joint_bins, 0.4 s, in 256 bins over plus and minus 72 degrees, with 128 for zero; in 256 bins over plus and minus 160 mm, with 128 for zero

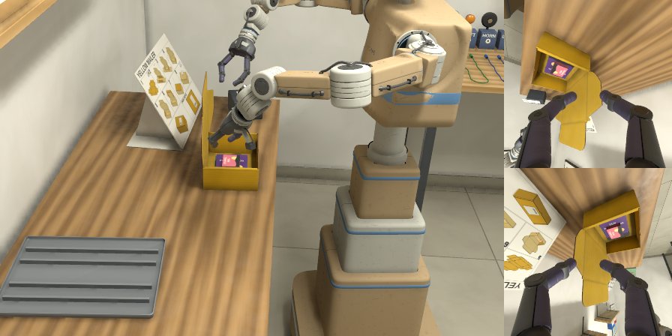R joints 82 51 -80 97 -50 3 -10, 508 -189 230, 38 58 -72, -83 56 1, 36, tips 0 -26 146, 0 26 147. L joints 96 46 -105 84 -41 18 -10, 529 221 214, 31 -56 -77, 84 54 -6, 35, tips 0 27 146, 0 -25 146. Torso joints 558. Base. Camera 548 1854 1048, -5 -87 -49, -100 4 3

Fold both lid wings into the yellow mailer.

131 119 126 107 127 141 114 73 128 128 128 128 128 128 129 102 117 76 131 173 97 73 128 128 128 128 128 128 128 128 128 128
